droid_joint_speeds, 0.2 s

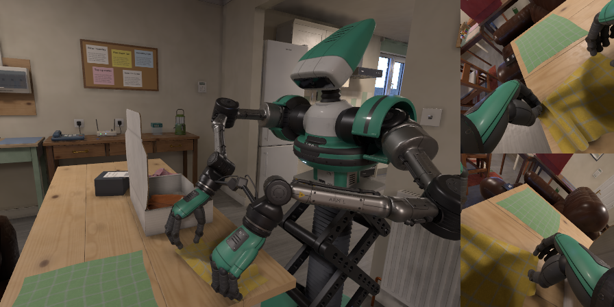R joints 105 10 -117 81 59 -55 87, 596 49 834, 1 3 -100, 100 4 1, 32, tips 15 23 124, 21 70 125, 4 70 126, -13 71 122, -28 72 109. L joints 57 53 -52 97 56 -70 39, 567 239 834, -17 -12 -98, -98 0 18, 0, tips 16 -48 121, 16 -60 126, 3 -55 124, -12 -51 121, -28 -53 109. Torso joints 220. Base. Camera 796 638 1205, -47 -86 -21, -88 47 3

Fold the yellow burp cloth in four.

[-0.20, 0.01, 0.14, -0.09, -0.15, -0.07, -0.12, 0.67, 0.000, 0.000, 0.000, 0.000, 0.000, 0.000, 0.000, 0.000, 0.000, 0.000, 0.000, 0.000, 0.000, 0.000, 0.000, 0.01, 0.00, 0.00, 0.00, 0.00, -0.01, 0.00, 1.00, 0.000, 0.000, 0.000, 0.000, 0.000, 0.000, 0.000, 0.000, 0.000, 0.000, 0.000, 0.000, 0.000, 0.000, 0.000, -0.004, 0.000, 0.000, 0.00]
